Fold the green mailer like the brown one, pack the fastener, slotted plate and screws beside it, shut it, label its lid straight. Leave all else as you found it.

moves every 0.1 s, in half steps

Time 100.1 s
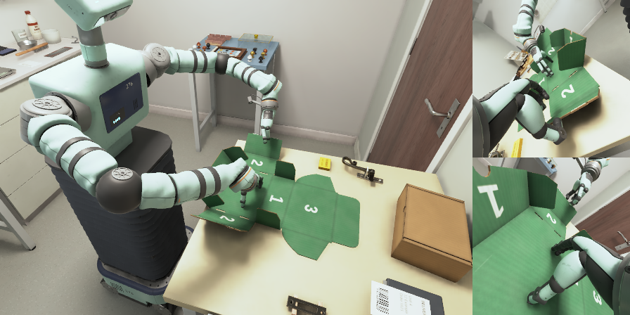C539 R511666406503600502552497585080t512490603i518589604m503589605e441602348 L527654465504599488511511599027t513487590i513432591m505463563e485611547

L515508527
Rt501504500m500499502 L519526539t501501500
L518542540t500504501e488512510
L511532525
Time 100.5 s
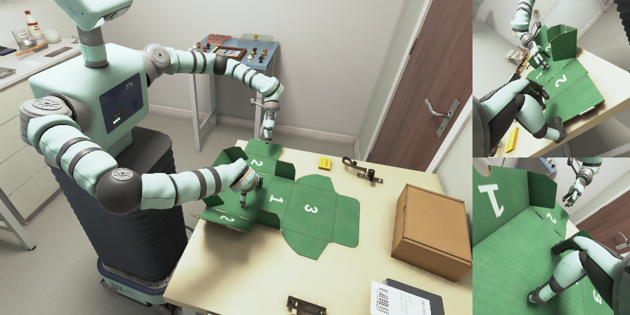C539 R511666406502600502552497585080t513491602i518589604m504590605e441602348 L531660472504599487511512599027t514487590i513432591m505463563e483613550

Lt499503501
hold
hold
L503504500
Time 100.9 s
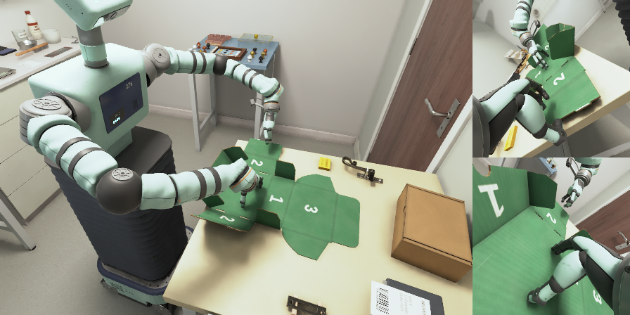C539 R511666406502600502552497585080t513491602i518589604m504590605e441602348 L531661473504599487511512599029t513489591i513432591m505463563e483613550

Rm499497502 L504526502
L504546502
L499538493
L496518483
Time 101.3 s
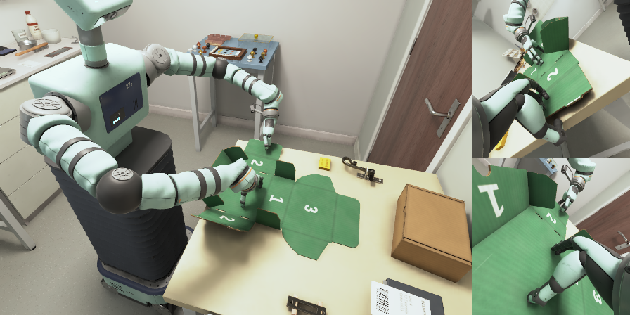C539 R511666406502600502552497586080t513490602i518589604m504590605e441602348 L530668472504599487511512599029t513489591i513432591m505463563e482617549

L493504480
Rt500504501 L493500480
L496498483
Rm499497501 L498494488
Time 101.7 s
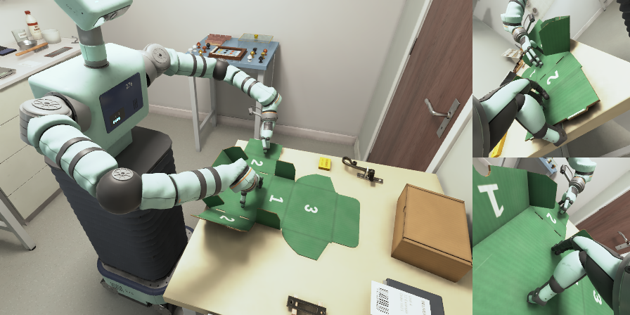C539 R511666406502600502552497586080t513490602i518589604m504590605e441602348 L529668468504599487511512599029t513489591i513432591m505463563e483618547

L499486490
L500476487
Rm499497502 L497456481
L494434474
